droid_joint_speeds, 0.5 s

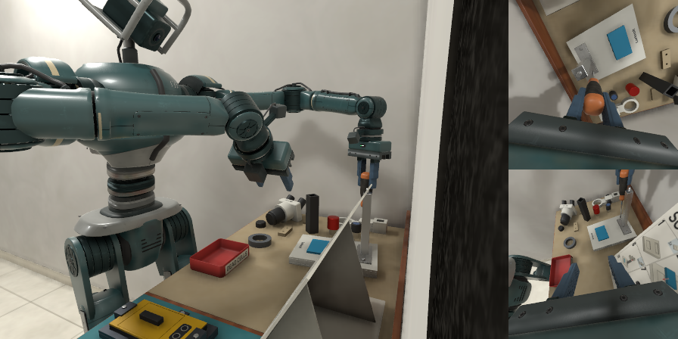R joints 86 27 -90 93 -59 53 -47, 438 60 273, -18 72 -67, 98 20 -5, 54. L joints 97 57 -104 76 96 -82 -95, 524 397 217, 0 -1 -100, -92 40 0, 29. Torso joints 493. Base. Camera 793 -459 418, -61 77 -18, 79 62 -2

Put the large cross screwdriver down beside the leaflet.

[0.09, 0.07, -0.30, 0.08, -0.25, 0.10, 0.40, 0.51, 0.02, 0.20, 0.07, 0.46, 0.44, 0.12, 0.49, 0.99, -0.002, 0.000, 0.000, 0.000]
